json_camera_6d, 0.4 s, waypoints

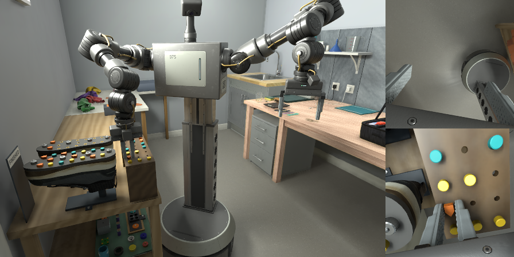R -245 101 891, 2 94 34, 93 -14 34, 18. L 376 -49 825, 1 94 34, -95 -10 31, 110. Base. Camera 569, -1 -94 -34
{"right": {"position": [-0.245, 0.101, 0.891], "rotation": [-0.363, -0.314, 0.878, 0.932, -0.138, 0.336], "gripper": 0.018}, "left": {"position": [0.376, -0.049, 0.825], "rotation": [-0.326, 0.329, -0.887, -0.945, -0.101, 0.310], "gripper": 0.110}, "base": [0.000, 0.000, 0.000]}

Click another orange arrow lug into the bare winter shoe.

{"right": {"position": [-0.245, 0.098, 0.891], "rotation": [-0.362, -0.314, 0.878, 0.932, -0.137, 0.336], "gripper": 0.000}, "left": {"position": [0.376, -0.049, 0.825], "rotation": [-0.326, 0.329, -0.887, -0.945, -0.101, 0.310], "gripper": 0.110}, "base": [0.000, 0.000, 0.000]}
